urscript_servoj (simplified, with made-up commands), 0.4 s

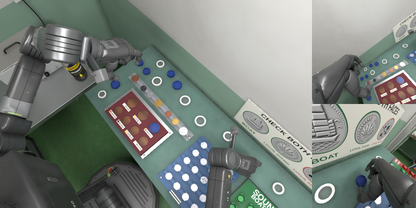R joints 61 35 -64 79 25 -85 105, 624 -286 23, 21 12 -97, 49 -87 0, 35, tips 15 12 111, 16 81 112, 6 43 74, -10 40 66, -21 39 60. L joints 104 36 -58 108 75 -111 63, 451 143 390, 0 0 -100, -100 0 0, 42, tips 15 -8 118, 16 -86 119, 6 -44 75, -10 -41 66, -21 -39 59. Torso joints 279. Base. Camera 337 -203 911, 19 35 -92, 76 -64 -9
right: servoj([1.0642, 0.6075, -1.1094, 1.3742, 0.4299, -1.4784, 1.8253])
right: rq_move(163)
right: set_thumb([0.015, 0.012, 0.111])
right: set_index([0.016, 0.081, 0.112])
right: set_middle([0.006, 0.043, 0.074])
right: set_ring([-0.010, 0.040, 0.066])
right: set_little([-0.021, 0.039, 0.060])
left: servoj([1.8177, 0.6355, -1.0096, 1.8933, 1.3026, -1.9388, 1.1078])
left: rq_move(143)
left: set_thumb([0.015, -0.008, 0.118])
left: set_index([0.016, -0.086, 0.119])
left: set_middle([0.006, -0.044, 0.075])
left: set_ring([-0.010, -0.041, 0.066])
left: set_little([-0.021, -0.039, 0.059])
set_torso([0.279])
set_base([0.000, 0.000, 0.0000])

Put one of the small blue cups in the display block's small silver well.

right: servoj([1.0277, 0.5889, -1.1167, 1.3305, 0.4001, -1.4283, 1.8403])
right: rq_move(190)
right: set_thumb([0.017, 0.020, 0.107])
right: set_index([0.017, 0.075, 0.107])
right: set_ring([-0.010, 0.040, 0.065])
left: rq_move(142)
left: set_middle([0.006, -0.044, 0.074])
